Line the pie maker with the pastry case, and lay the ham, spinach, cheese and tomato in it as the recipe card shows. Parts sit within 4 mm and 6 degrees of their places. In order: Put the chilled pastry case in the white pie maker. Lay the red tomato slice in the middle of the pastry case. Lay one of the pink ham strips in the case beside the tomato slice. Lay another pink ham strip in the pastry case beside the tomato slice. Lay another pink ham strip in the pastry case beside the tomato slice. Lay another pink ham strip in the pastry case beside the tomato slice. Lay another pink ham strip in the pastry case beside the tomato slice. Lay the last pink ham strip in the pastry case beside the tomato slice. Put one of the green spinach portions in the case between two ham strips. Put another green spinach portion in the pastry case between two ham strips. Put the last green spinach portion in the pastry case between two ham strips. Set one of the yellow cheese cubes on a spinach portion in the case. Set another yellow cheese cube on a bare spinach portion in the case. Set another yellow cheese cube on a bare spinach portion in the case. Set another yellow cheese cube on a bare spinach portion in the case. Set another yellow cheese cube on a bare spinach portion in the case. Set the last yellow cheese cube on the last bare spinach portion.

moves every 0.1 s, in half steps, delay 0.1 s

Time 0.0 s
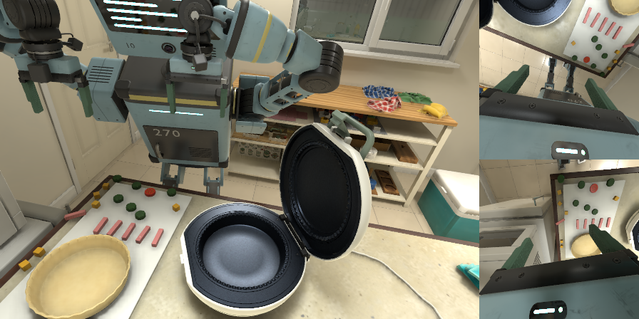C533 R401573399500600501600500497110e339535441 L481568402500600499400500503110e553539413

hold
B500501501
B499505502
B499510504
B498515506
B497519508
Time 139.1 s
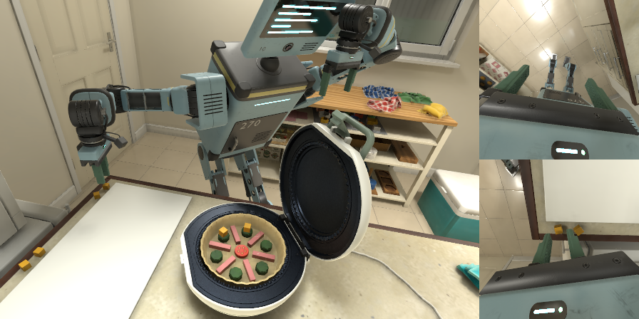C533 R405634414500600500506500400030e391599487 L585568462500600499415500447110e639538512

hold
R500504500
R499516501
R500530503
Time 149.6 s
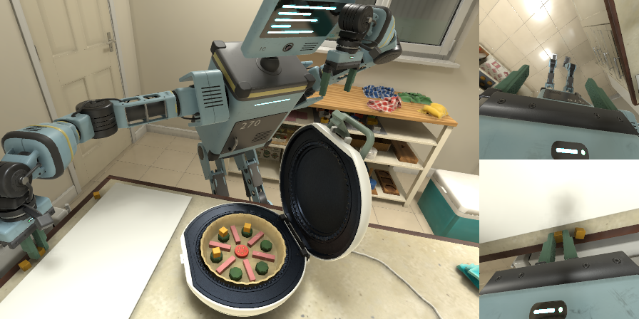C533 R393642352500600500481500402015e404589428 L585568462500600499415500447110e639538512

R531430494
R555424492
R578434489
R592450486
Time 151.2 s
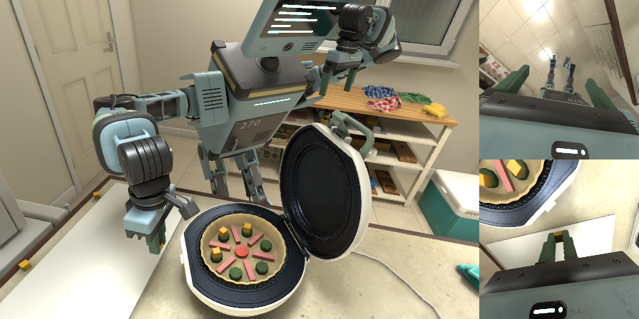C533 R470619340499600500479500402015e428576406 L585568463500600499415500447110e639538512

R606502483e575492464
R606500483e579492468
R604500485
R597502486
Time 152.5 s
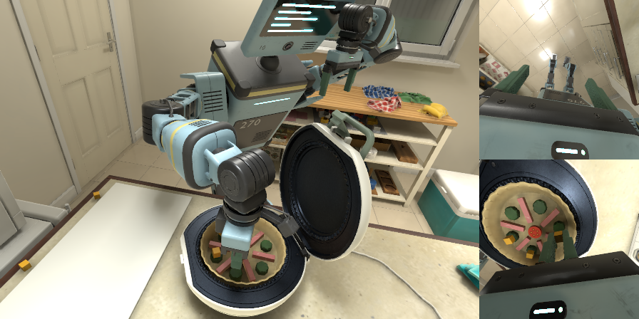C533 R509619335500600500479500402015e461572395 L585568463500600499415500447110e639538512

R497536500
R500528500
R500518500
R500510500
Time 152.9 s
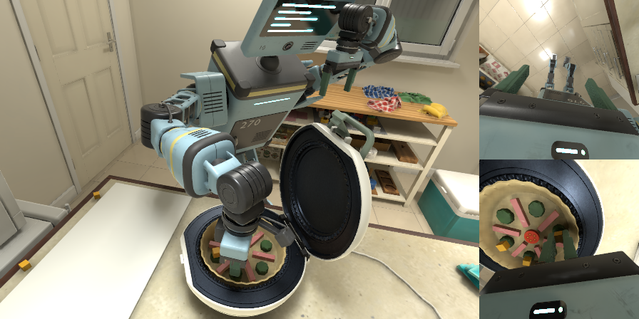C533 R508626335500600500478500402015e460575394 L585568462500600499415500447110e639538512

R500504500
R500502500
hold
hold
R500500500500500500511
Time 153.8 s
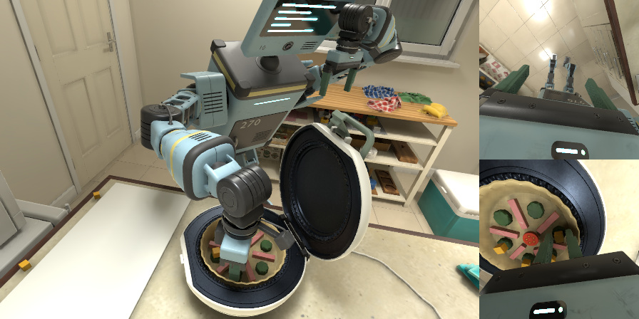C533 R508627335500600500478500402026e460575394 L585568463500600499415500447110e639538512

R482464502e487490504
R455456503e463494509
R422470505500502500500
R400484505
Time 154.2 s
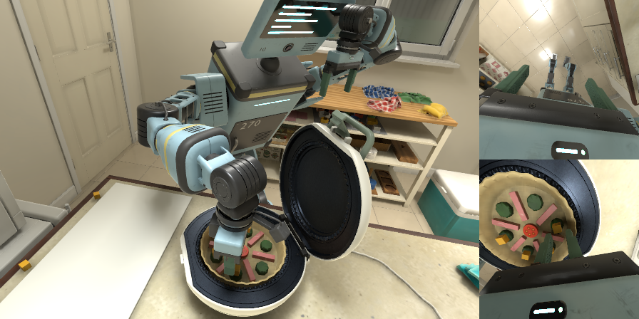C533 R504621335500600500478500402026e456574395 L585569463500600499415500447110e639539512

R390498507500504500500
R390500507500508500504
R391500508500508500500
R391500508500508500500e437516528
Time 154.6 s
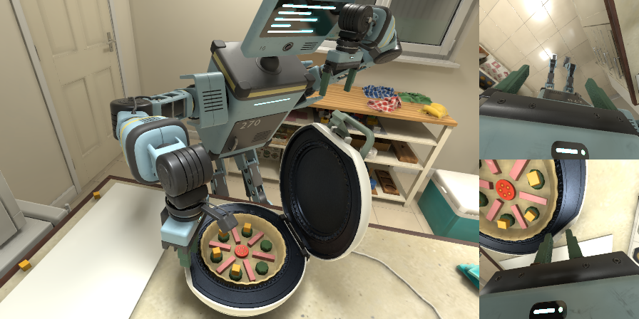C533 R481619336500600499475500403029e439574400 L585568462500600499415500447110e639538512

R390500507500510500500
R390502507501510501500
R391498508500508500500
R391500508500508500500
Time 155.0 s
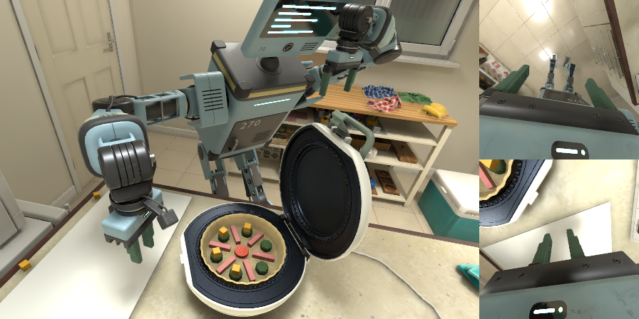C533 R457619338500600500468500405030e426577407 L585568462500600499415500447110e639538512

R390500507500510500500
R390500507501510501500
R390500507501508501500
R391502508500508500500
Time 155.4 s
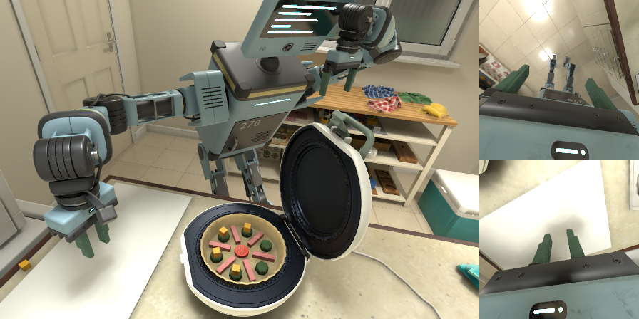C533 R433619340500600500462500408030e418579413 L585568463500600499415500447110e639538512

R391504508499510501500
R391512508500510503500
R394520505500508500500
R402536505500506500500
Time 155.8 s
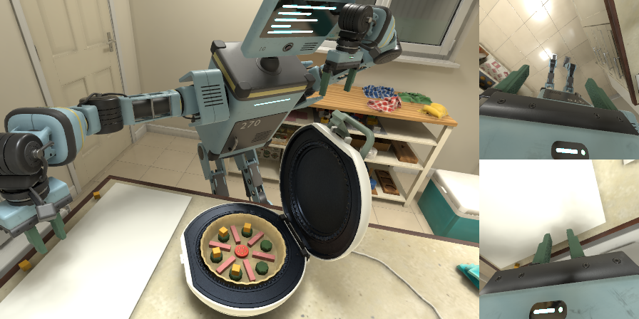C533 R410620341500600500456500410030e414580417 L585568463500600499415500447110e639538512

R417554505500506503500
R441560503
R467556502
R487540499
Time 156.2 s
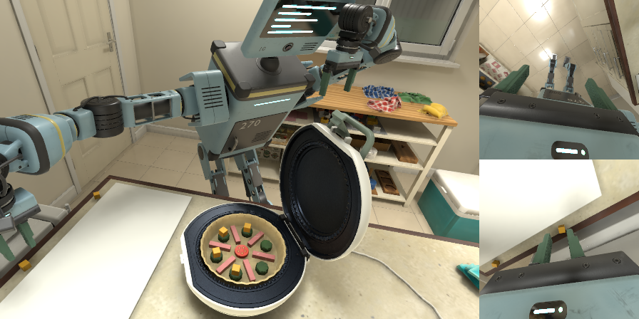C533 R392631342500600500452500412030e415582416 L585568463500600499415500447110e639538512

R497518500
hold
hold
hold
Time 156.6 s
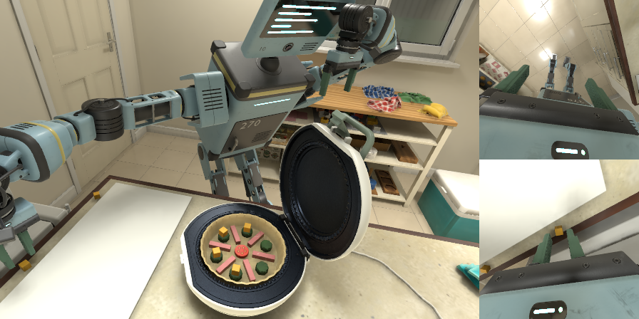C533 R390636343500600500452500412030e415583416 L585568463500600499415500447110e639538512

R500516500500502500500
R500530500500504500500
R500532500
R500524500
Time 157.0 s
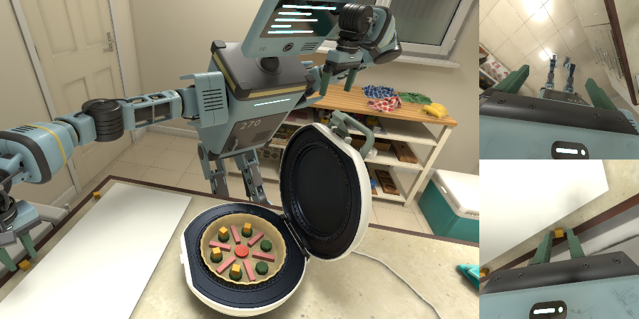C533 R390639343500600500451500413030e415584416 L585568463500600499415500447110e639538512

R500514500
R500506500
R500502500
hold
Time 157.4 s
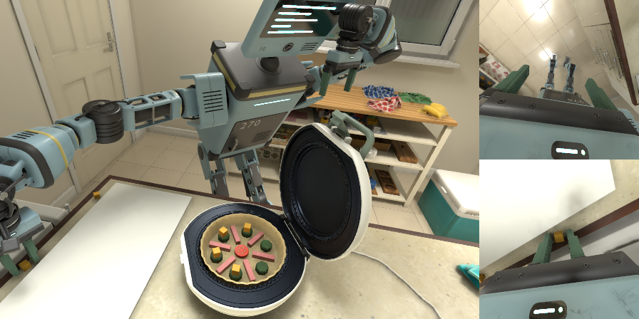C533 R390643343500600500451500413030e415585416 L585568463500600499415500447110e639538512

R500500500500500500484
hold
hold
R500500500500500500497
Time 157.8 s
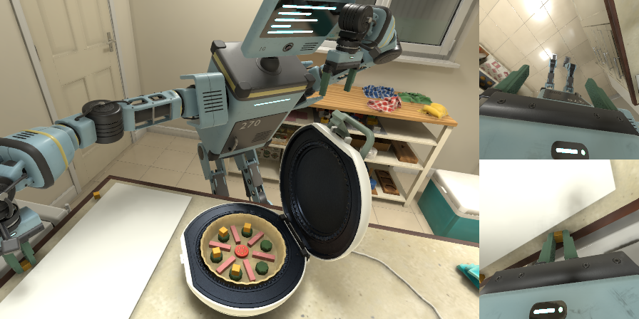C533 R390643343500600500451500413016e415585416 L585568463500600499415500447110e639538512

R500496500
R503472500
R510446498500500500496
R531428500500500500509
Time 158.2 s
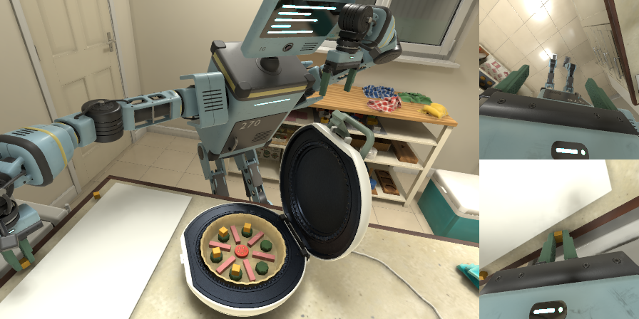C533 R391639342500600500451500413015e415584416 L585568462500600499415500447110e639538512

R558424501500502500500
R582434499500504500500
R598450498501504499500
R605466496501504499500
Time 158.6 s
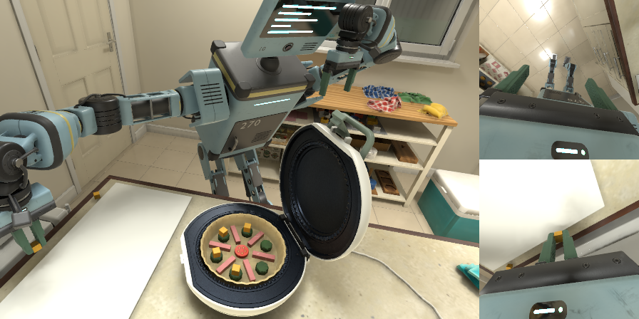C533 R405624342500600499449499414015e413581418 L585568463500600499415500447110e639538512

R610476496501506499500
R612484497501506499500
R612488497501506499500e520494483
R613494496499506499500e522494480
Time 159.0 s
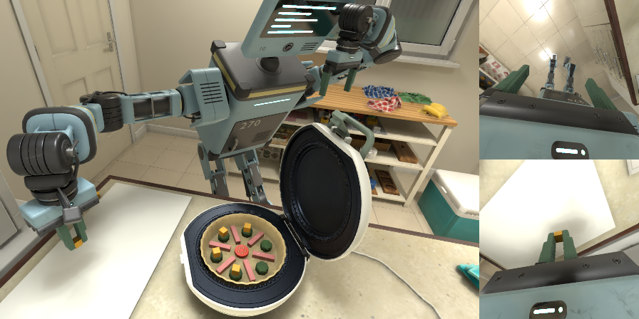C533 R428619342500600500446500416015e415579416 L585568463500600499415500447110e639538512

R610498496499506499500e528492474
R612498495500506497500
R612500497501508499500
R613498496500508500500
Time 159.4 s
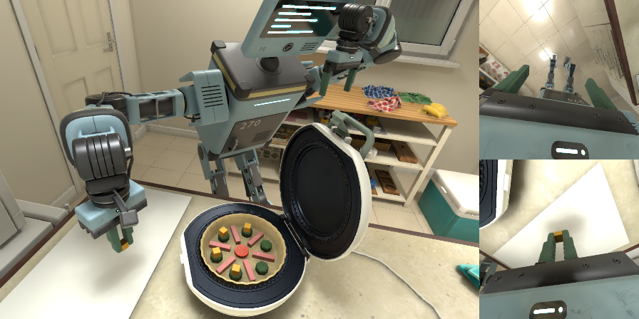C533 R452618341500600500441500419015e421577411 L585568463500600499415500447110e639538512

R612500497500506500500
R612502497500506500500
R612500497501506499500e562490468
R612500495500506497500
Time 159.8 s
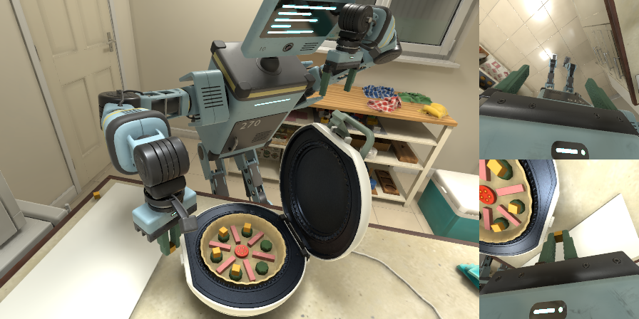C533 R477618340499600500437500422015e432572404 L585568463500600499415500447110e639538512

R610500496499506499500
R612500497500506500500
R612498497500506500500
R607500496e586498481
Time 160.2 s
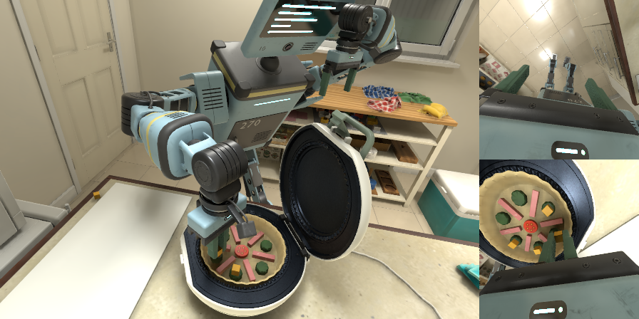C533 R501618339500600500434500425015e448570398 L585568463500600499415500447110e639538512

R600500498499502499500e585502482
R582500499
R559498499
R530500498
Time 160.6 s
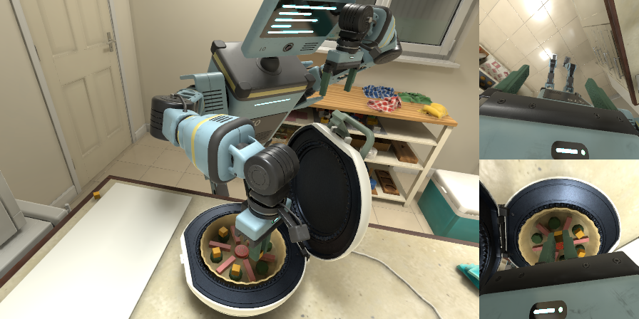C533 R522618339500600500433500426015e469569395 L585568463500600499415500447110e639538512

hold
hold
hold
R500520500500502500500
